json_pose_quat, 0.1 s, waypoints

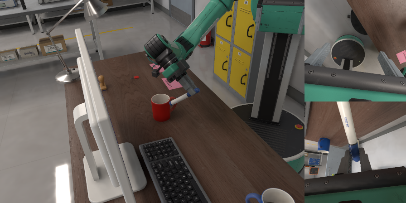R 691 -249 187, 13 73 -68, -99 3 -16, 19. L 578 -14 398, 0 0 -100, 0 -100 0, 110. Camera 1447 6 688, -72 -41 -56, -45 89 -8
{"right": {"position": [0.691, -0.249, 0.187], "rotation": [0.334, -0.661, 0.634, 0.224], "gripper": 0.019}, "left": {"position": [0.578, -0.014, 0.398], "rotation": [0.001, -1.000, 0.000, 0.001], "gripper": 0.110}}

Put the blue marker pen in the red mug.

{"right": {"position": [0.683, -0.318, 0.230], "rotation": [0.467, -0.531, 0.621, 0.339], "gripper": 0.000}, "left": {"position": [0.578, -0.014, 0.399]}}
